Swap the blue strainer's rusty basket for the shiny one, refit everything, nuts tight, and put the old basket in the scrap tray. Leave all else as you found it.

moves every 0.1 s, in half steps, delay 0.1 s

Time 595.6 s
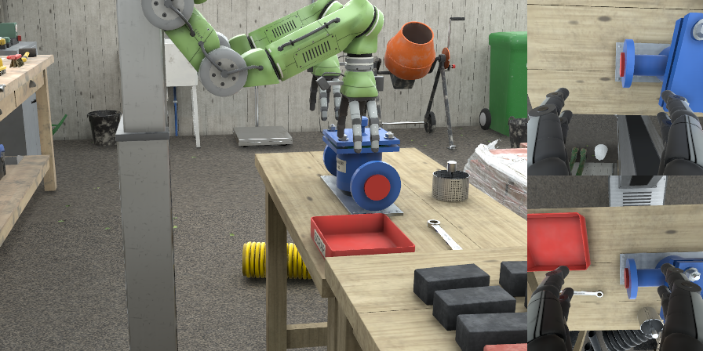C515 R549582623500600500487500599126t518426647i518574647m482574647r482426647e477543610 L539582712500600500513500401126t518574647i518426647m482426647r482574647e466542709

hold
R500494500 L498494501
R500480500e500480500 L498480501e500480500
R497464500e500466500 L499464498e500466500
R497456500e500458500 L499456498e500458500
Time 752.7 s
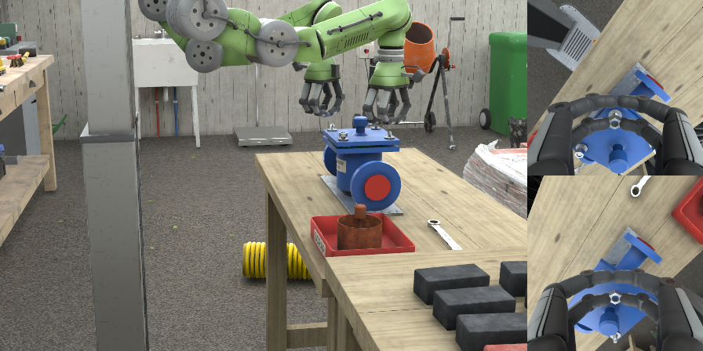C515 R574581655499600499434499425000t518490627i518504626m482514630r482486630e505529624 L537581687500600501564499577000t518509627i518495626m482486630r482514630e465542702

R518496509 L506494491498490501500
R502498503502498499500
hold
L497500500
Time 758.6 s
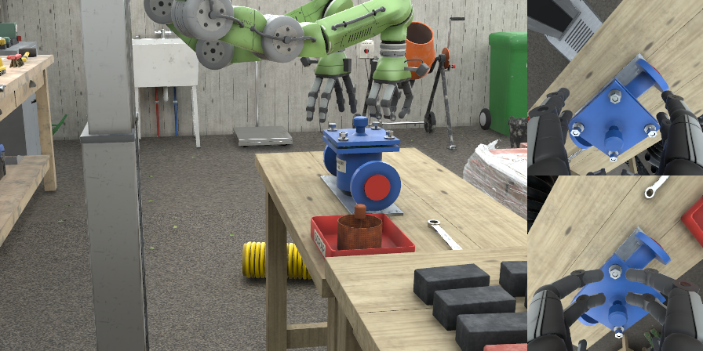C515 R573578659500600500437500422032t518476634i518524634m482524634r482476634e505528626 L541578683501600500561499579126t518574647i518427647m482426646r482573647e470540701

Rt500457514i500545514m500544514r500455514
Rt500460506i500540506m500540506r500460506
Ri500525499m500525499r500475499
Rt500489498
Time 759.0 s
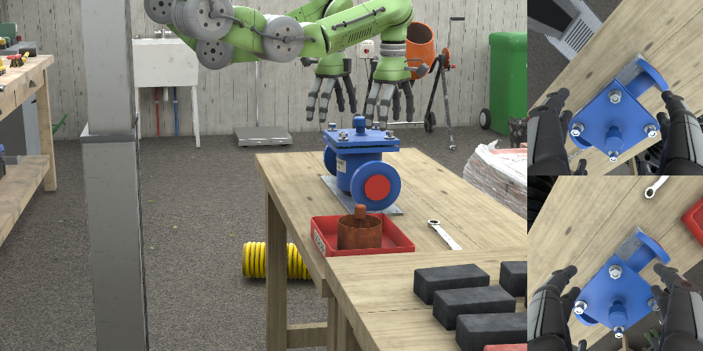C515 R573578659500600500437500422125t518430648i518570648m482571648r482430648e505528626 L541578683501600500561499579126t518574647i518427647m482426646r482573647e470540701

Rt500496499r500496499
hold
Rt500509500i500495500m500495500r500505500 L498500501t500495500i500505500m500505500r500495500
R498500501t500513500i500489500m500490500r500512500 Lt500489500i500510500m500511500r500490500
R500502503i500488500m500489500r500512500 L501502502t500489500i500512500m500512500r500489500
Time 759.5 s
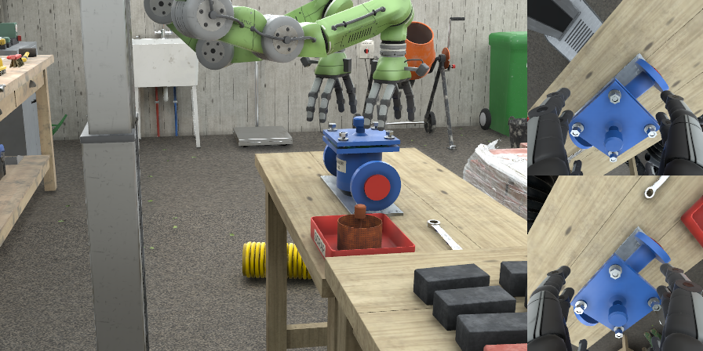C515 R573578659500600500437500422118t518434647i518568647m482568647r482432647e505528626 L542578683501600500561500579121t518569647i518432647m482432647r482568647e470540701

R502502503t500508499i500489499m500489499r500511499 L502502503t500490500i500511500m500511500r500489500e506494501
R502502503t500506500i500489500m500489500r500511500e504498502 L501502504t500493500i500511500m500511500r500489500e503490500
R501504502t500505500i500489500m500489500r500512500e505504504 L501504504500500500500t500494500i500511500m500512500r500489500
R500504503t500505500i500488500m500488500r500512500e505506504 L501506504t500495500i500511500m500511500r500489500
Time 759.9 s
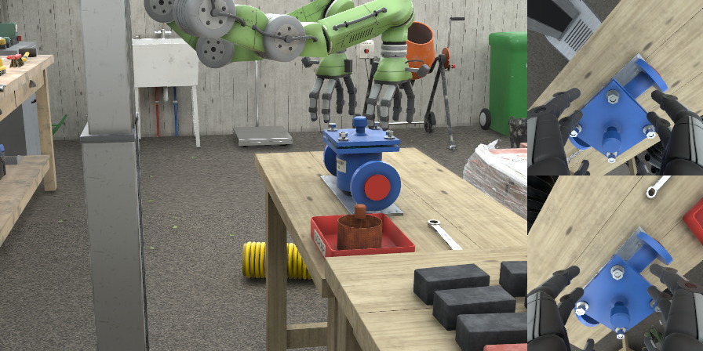C515 R574579660500600500437500422094t518443647i518554647m482555647r482447647e505528626 L542579684500600500561500579096t518558647i518446647m482446647r482554647e470539701

R501504504t500506500i500488500m500489500r500512500e506500505 L502504503t500494500i500511500m500512500r500489500
R502506503499502498500t500507500i500488500m500489500r500512500 L502504503t500493500i500511500m500512500r500489500
R501508502t500508500i500488500m500488500r500512500 L501508504t500492500i500511500m500512500r500489500
R500508503500500500500t500509500i500488500m500488500r500512500 L500508503t500491500i500512500m500512500r500489500
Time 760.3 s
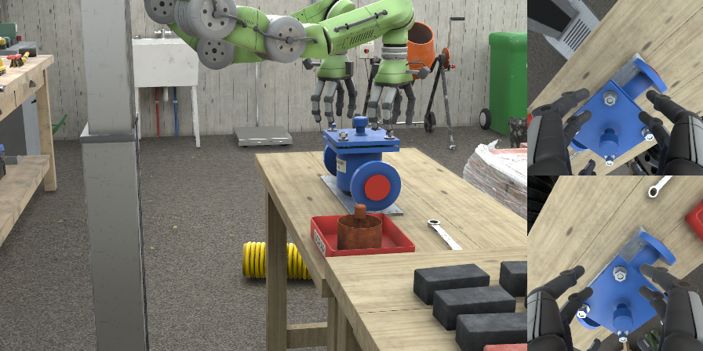C515 R575581661500600500436500423072t518452647i518540647m482541647r482461647e506528627 L543580685500600500561500579075t518549647i518459647m482460647r482542647e471540701

R500506503t500509500i500488500m500488500r500512500 L500508503t500491500i500512500m500512500r500488500
R498506501t500509500i500488500m500488500r500512500 L500508503t500491500i500512500m500512500r500488500
R497506500t500511500i500488500m500488500r500512500 L498508501t500491500i500513500m500512500r500487500
R499506498t500512500i500493500m500488500r500505500 L499506498t500488500i500512500m500511500r500488500
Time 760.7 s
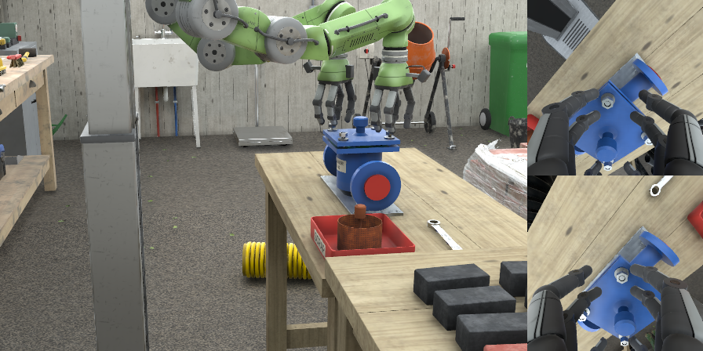C515 R575582661500600500437500423047t518463647i518526647m482527647r482475647e506529627 L543582686500600500561500579049t518538647i518473647m482474647r482528647e471541701

R499506498t500512500i500495500m500494500r500505500 L499504498t500487500i500506500m500506500r500494500
R499504498t500512500i500496500m500496500r500504500 L497504500t500487499i500504499m500504499r500495499
R497504500t500502499i500495499m500496499r500505499 L497504500t500497499i500504499m500503499r500496499
Rt500505498i500489497m500490497r500511497 L497504500t500496498i500509497m500509497r500490497
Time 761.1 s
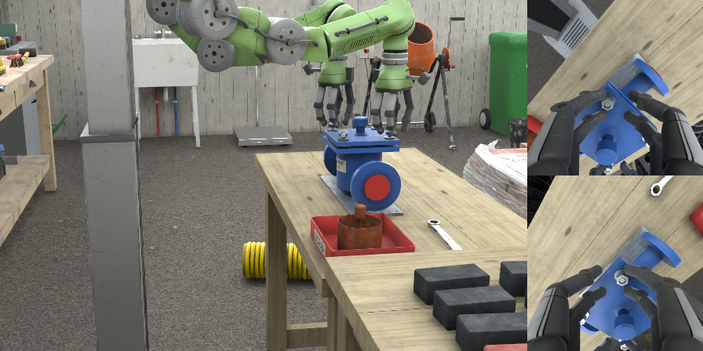C515 R575584661500600500437500423027t518477647i518520647m482520647r482480647e506529627 L543584685500600500561500579028t518524647i518480646m482481646r482520647e470542701

R497502500t500504500i500499500m500499500r500501500 Lt500495500i500501500m500501500r500499500
Rt500505499i500497499m500497499r500503499 L498502501t500496501m500498501
Rt500499501i500505501m500504501r500496501 Lt500497500
Rt500499501i500502501m500502501r500498501 Lt500498500m500498501
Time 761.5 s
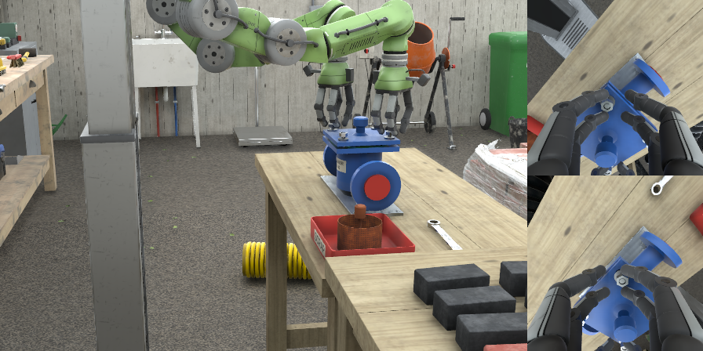C515 R575584661500600500437500423022t518479646i518517646m482516646r482484646e506530627 L543584686500600500561500579022t518520646i518482646m482481646r482518646e470542701

Rt500501501i500503501m500503501r500497501
hold
R485500510 L486498508
R460500530 L461498527
R447498529 L445498526
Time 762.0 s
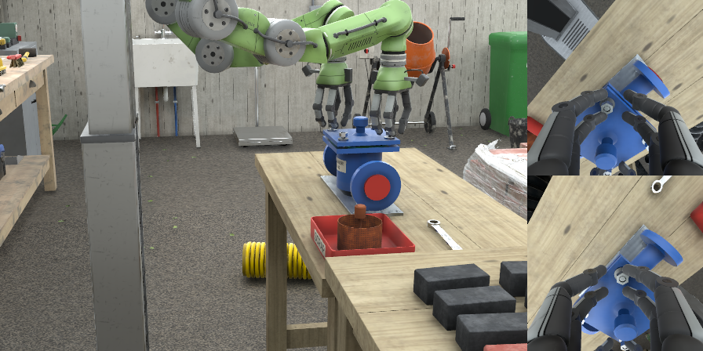C515 R572584663500600500436500423026t518481647i518523647m482518647r482481646e504530627 L541584687501600500561500579021t518519646i518482646m482476648r482519646e467542702

R446498506 L446500503
R474498474 L476500473m500504499
R520500455 L522500455
R555500447 L557500448
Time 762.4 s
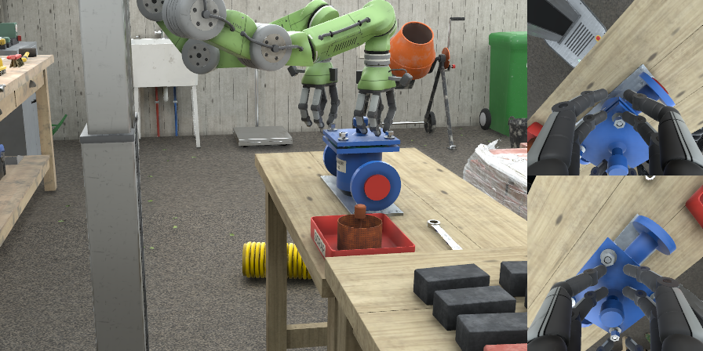C515 R567584661501600500437501422025t518478648i518519647m482519647r482481646e500532625 L535584685501600500561499580021t518519646i518482646m482481647r482523647e464543702

R571502438 L572500442
R563504454t501505499 L565500457r500495499
R549500493t500501499 L545496495r500498500
R513496530 L512496531
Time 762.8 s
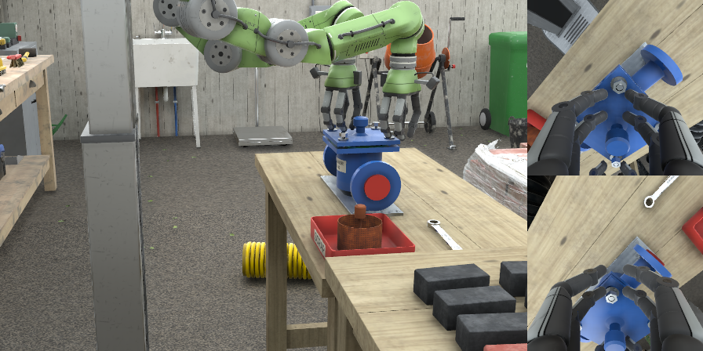C515 R581585653499600500437500423022t518482647i518519647m482519647r482480647e509529624 L549585678500600501561500579022t518519647i518482646m482481647r482519647e477541698

R471494549499500498500t500499500 L468496549
R440496557 L438498555
R426496561 L428500558r500501500
R437496542 L436500537
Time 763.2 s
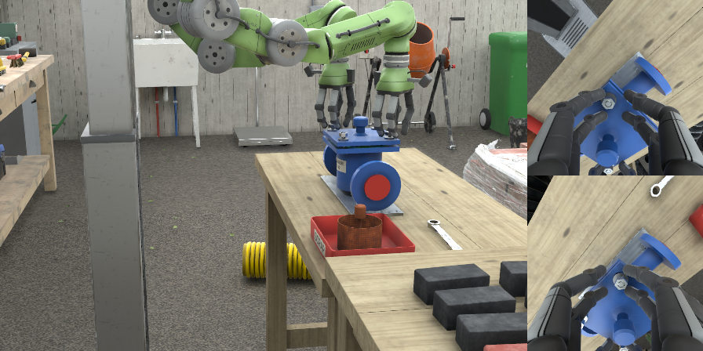C515 R572584663500600499437500423027t518481647i518523648m482520647r482481647e504530627 L540584687501600499561500579023t518519647i518480647m482477648r482518647e467543702

R452500504 L452502502501500502500
R483502468 L485500469
R525502448 L527500452
R555502442 L555500447
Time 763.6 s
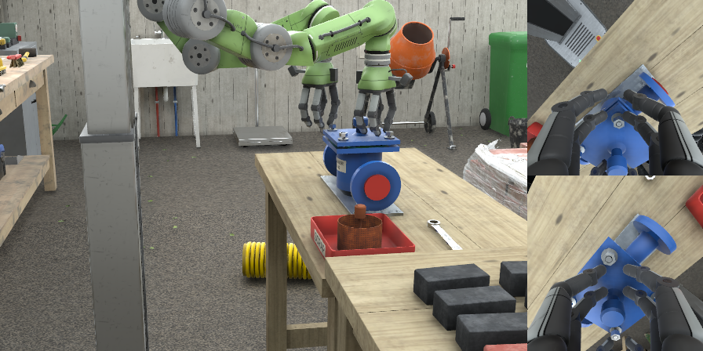C515 R567584661500600500437500422026t518478647i518519647m482519647r482481647e500532625 L536584685500600500561500580022t518519647i518481647m482481647r482523648e465543702

R567502439t501504499 L566498441r500496499
R559500459 L560500460500500500500
R547496497t500501500 L544498496
R515496529 L512496531
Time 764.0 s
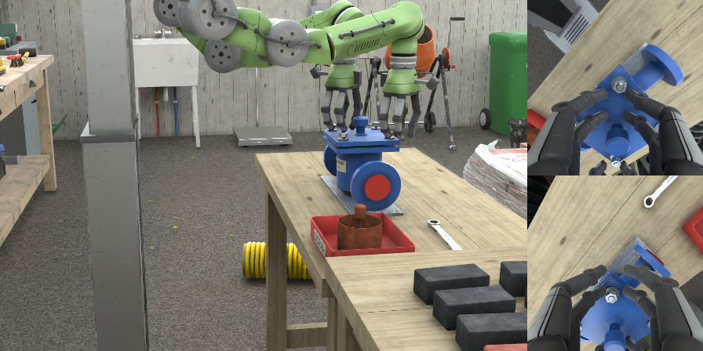C515 R580585653499600500437500423022t519481646i518519647m482519647r482480647e509529624 L549585678499600500561500580022t518519647i518481647m482481647r482519647e477542698

R473496548 L470496548
R441498556 L440498554
R426498561 L428500558
R435496540 L434500539
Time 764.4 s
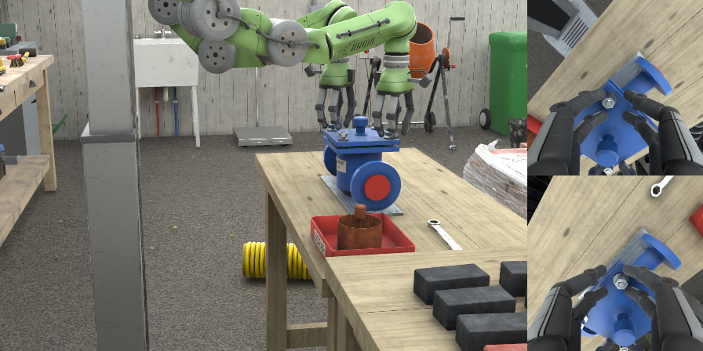C515 R572585663500600499437500423026t518481647i518523648m482520647r482481647e504531627 L540584687500600499561500580023t518519647i518480647m482477648r482519647e467543702

R451498503 L452502504m500504499
R483502468 L484502470
R526502450 L526500450
R554502445 L557500446
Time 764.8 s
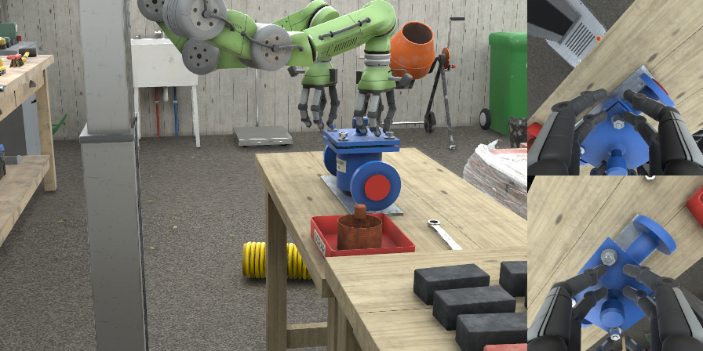C515 R567584661500600500437500422025t517478648i518519647m482519647r482481647e500532625 L536585685500600500560499580022t518519647i518481647m482481647r482523648e464543702

R569502438 L568498443
R561500458 L560500460r500496499
R545498495 L544496496r500499500
R513496530 L513498530
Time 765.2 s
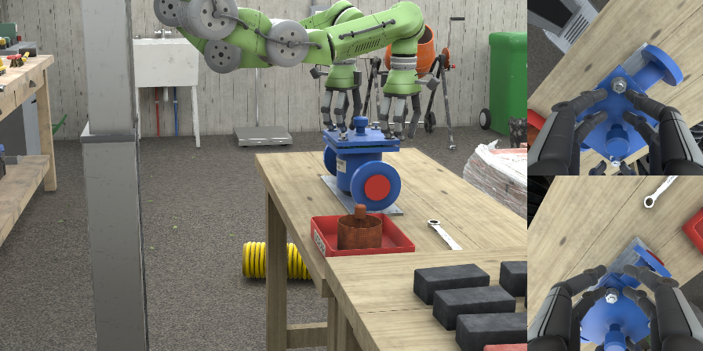C515 R580585653499600500437499423022t518481647i518519647m482519647r482480647e509529624 L549585678499600500561500580022t518519647i518481647m482481647r482519647e477542698

R471496549 L470496548
R441496556 L437498553
R427496560 L426500559
R437496542 L437500539
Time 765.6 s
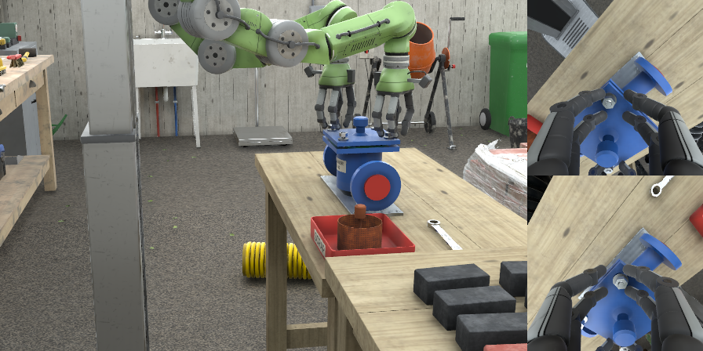C515 R572585663500600499437500423026t518481647i518523647m482520647r482481647e504531627 L540584687500600499561500580023t518519647i518480647m482477648r482519647e467543702

R452500504 L453502503
R483502468 L483502468
R525502448 L524500451
R553500443 L557500446
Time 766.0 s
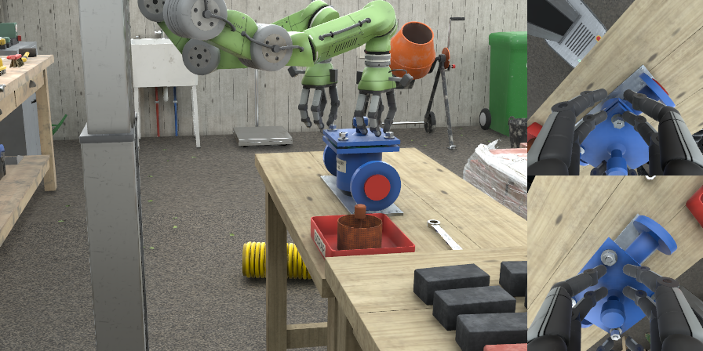C515 R567584661500600500437500422025t517478647i518519647m482519647r482481647e500532625 L536585685500600500560500580022t518519647i518481647m482481647r482523648e465544702

R567502439 L568500443r500496499
R559502459 L560498460r500496499
R545498495 L544494496r500499499
R515496529 L513498530
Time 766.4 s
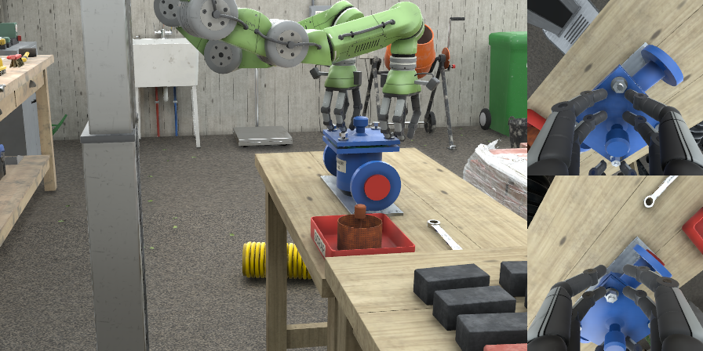C515 R580585653499600500437500423022t518481647i518519647m482519647r482480647e509529624 L549585678499600500561500580022t518519647i518481647m482481647r482519647e477542698

R473496548 L470498548
R441496556 L440498554
R426496561 L428498558
R437498542 L436498537i500504499
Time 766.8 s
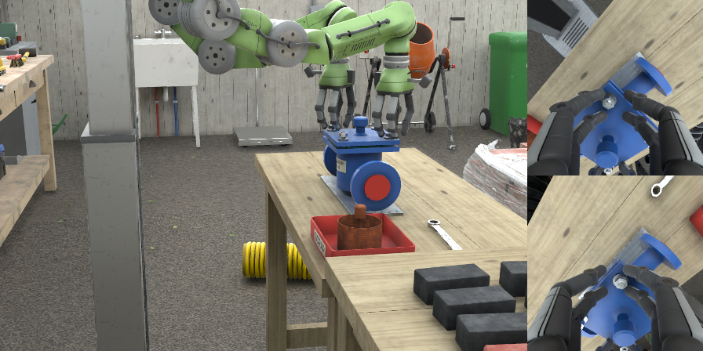C515 R572585663500600499437500423026t518481647i518523647m482520647r482481647e504531627 L540584687501600499561500580023t518519647i518480647m482477648r482519646e467543702

R449502504e483510500 L451504503i500501500e459496507
R483502468 L484502470
R525502448 L527502452
R553502443 L557500446
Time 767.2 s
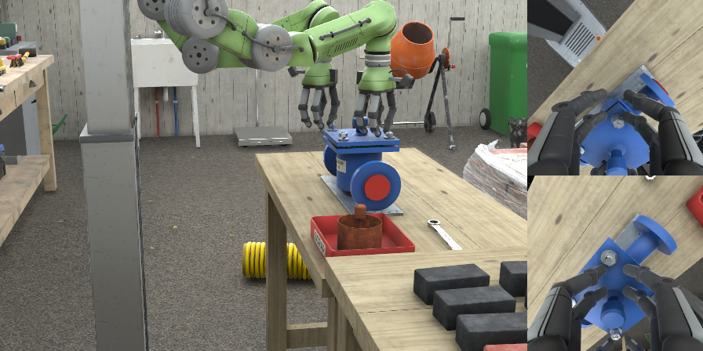C515 R567585661500600500437500422026t518478648i518519647m482519647r482481647e500533625 L536585685501600500560500580022t518519647i518481647m482481647r482522647e464543702

R567500439 L565500443r500496500
R559500459 L559498462
R545498495 L544496496r500499500
R513496530 L512496531
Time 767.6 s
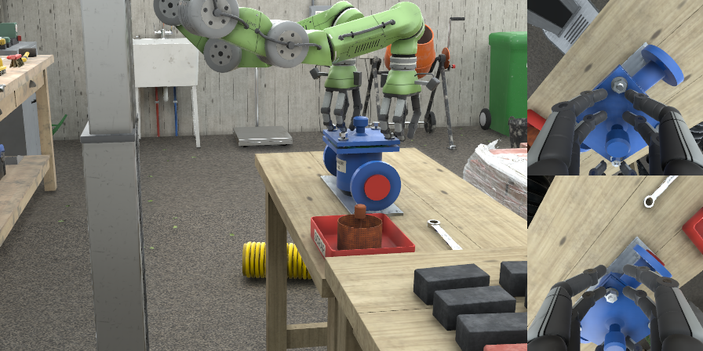C515 R580585653499600500437499423022t518481647i518519647m482519647r482480647e509530624 L549585678499600500561500579022t518519647i518481647m482481647r482519647e477541698

R473496548 L470498548
R453498545 L452498543
R463496531 L466500528
Rm500496499 Li500504499
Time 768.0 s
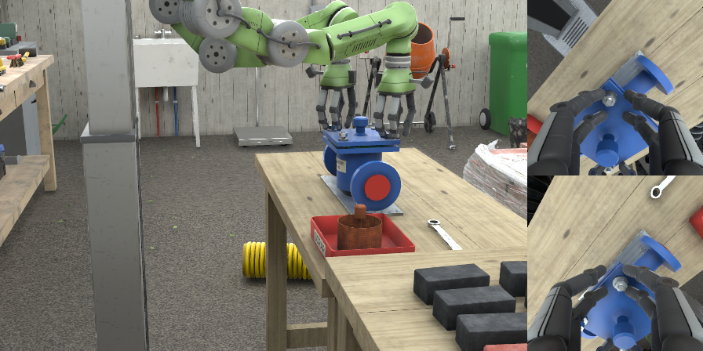C515 R575585661500600500437500422022t518481647i518519647m482520647r482481647e506530627 L543585685500600500561500580023t518519647i518480647m482481647r482519647e470542701

Rm500499500 L501500502
Li500501500
hold
hold
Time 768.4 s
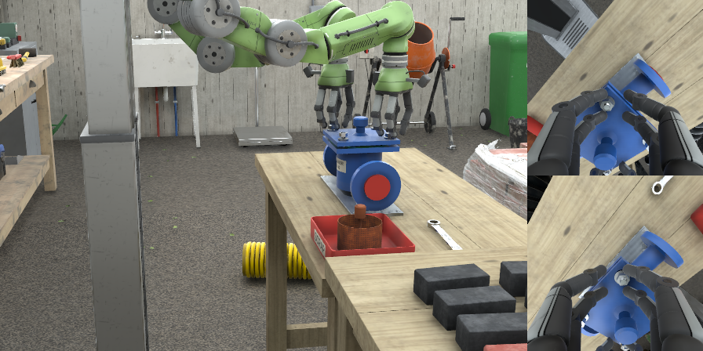C515 R575585661500600500437500423022t518481647i518519647m482519647r482481647e506530627 L544585685500600500561500580022t518519647i518481647m482481647r482519647e471542701

R495498496 L496498498
hold
hold
hold
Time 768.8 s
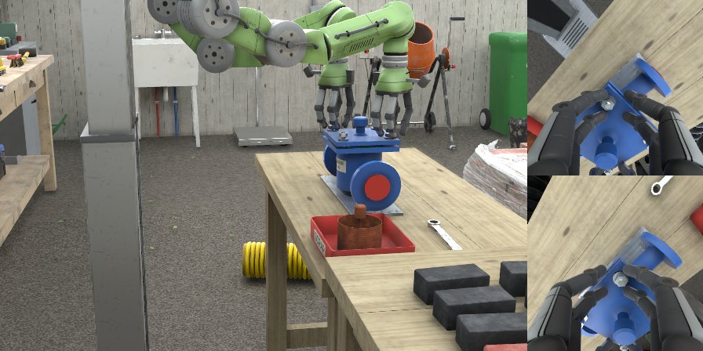C515 R575585661500600500437500423022t518481647i518519647m482519647r482481647e506530627 L543585685500600500561500580022t518519647i518481647m482481647r482519647e471542701

hold
R473498521 L472500519
R448498537 L446498535
R443496516 L441500514
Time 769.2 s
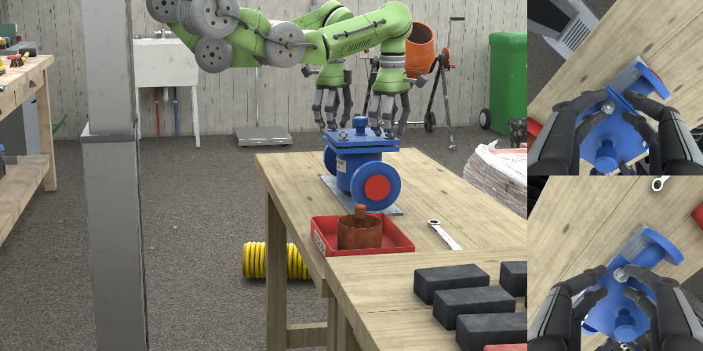C515 R571585664500600500437500423027t518481647i518524648m482519647r482481647e503532627 L539585688500600500561500579022t518519647i518481647m482475648r482519647e465543703

R457496484i500494499 L457500481m500507498
R500498458i500498500 L502500457m500503499
R544502447 L545500449m500501500
R569502442 L569500445
